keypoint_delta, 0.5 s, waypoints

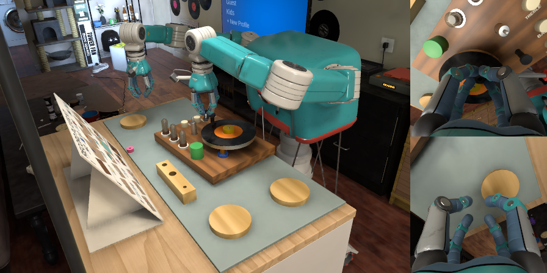R -255 446 1137, 0 100 0, -67 0 74, 30, tips 0 -21 123, 21 0 123, 0 22 123, -22 0 123. L -26 433 928, -1 100 1, -59 -1 81, 11, tips 0 8 122, 7 0 122, 0 -16 121, -20 0 123. Base. Camera 584, -3 49 87, 100 6 0

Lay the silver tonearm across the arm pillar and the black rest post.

R500500500503500497497500503t500500500i500500500m500499501r500500500 L467489540517501495482501505t499487492i481497486m495523486r527497483
